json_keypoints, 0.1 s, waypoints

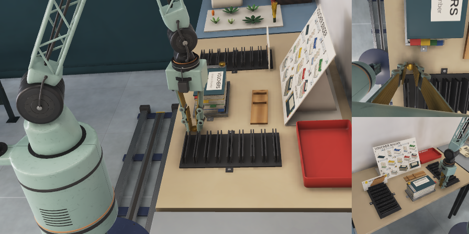R 171 -445 26, 0 0 -100, -16 -99 0, 23. Camera -1107 -678 942, 81 19 -56, 13 -98 -13
{"arm": {"points": [171.3, -444.7, 146.3, 174.8, -423.2, 26.3, 168.0, -466.0, 26.3]}}

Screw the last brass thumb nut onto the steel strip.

{"arm": {"points": [171.0, -444.8, 146.2, 172.7, -435.2, 26.2, 169.4, -455.1, 26.3]}}
